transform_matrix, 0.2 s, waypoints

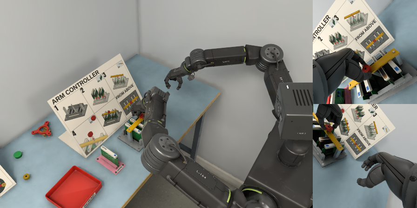R 607 -219 1004, 0 0 -100, 96 29 0, 31, tips 13 18 104, 20 62 105, 5 61 105, -8 34 55, -17 33 50. L 638 -8 961, -1 0 -100, -100 -1 1, 9, tips 13 -24 104, 13 -55 105, 5 -37 58, -8 -34 52, -17 -33 47. Base. Camera 119 593 1818, 42 -58 -70, -81 -59 1
right matrix: -0.289 0.957 0.001 0.607 0.957 0.289 0.002 -0.219 0.002 0.002 -1.000 1.004; gripper: 0.031; thumb: 0.013 0.018 0.104; index: 0.020 0.062 0.105; middle: 0.005 0.061 0.105; ring: -0.008 0.034 0.055; little: -0.017 0.033 0.050
left matrix: 0.008 -1.000 -0.006 0.638 -1.000 -0.008 -0.003 -0.008 0.003 0.006 -1.000 0.961; gripper: 0.009; thumb: 0.013 -0.024 0.104; index: 0.013 -0.055 0.105; middle: 0.005 -0.037 0.058; ring: -0.008 -0.034 0.052; little: -0.017 -0.033 0.047
base: 0.000 0.000 0.000

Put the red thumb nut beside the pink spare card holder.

right matrix: -0.289 0.957 0.001 0.607 0.957 0.289 0.002 -0.219 0.001 0.002 -1.000 1.004; gripper: 0.032; thumb: 0.013 0.017 0.104; index: 0.021 0.062 0.105; ring: -0.008 0.034 0.056
left matrix: 0.053 -0.999 -0.003 0.639 -0.999 -0.053 0.000 -0.009 -0.001 0.003 -1.000 0.962; gripper: 0.000; thumb: 0.014 -0.034 0.101; index: 0.014 -0.045 0.102; middle: 0.005 -0.037 0.056; ring: -0.008 -0.034 0.051; little: -0.017 -0.033 0.046
base: 0.000 0.000 0.001
